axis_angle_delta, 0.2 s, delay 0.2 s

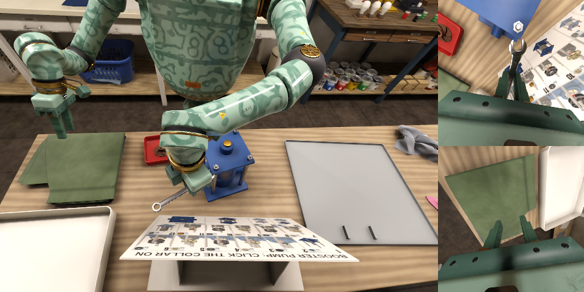R 445 -316 172, 34 -2 -94, 91 25 33, 38. L 561 84 190, -1 0 -100, 72 69 0, 13. Base. Camera 770 148 660, -59 -2 -81, -14 99 8

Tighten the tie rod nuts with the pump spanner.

right position: 0.0 0.0 0.0
left position: -1.0 -0.5 0.1; rotation: -0.07 0.00 -1.00 6.9; gripper: 0.0
base: 0.0 0.0 0.0
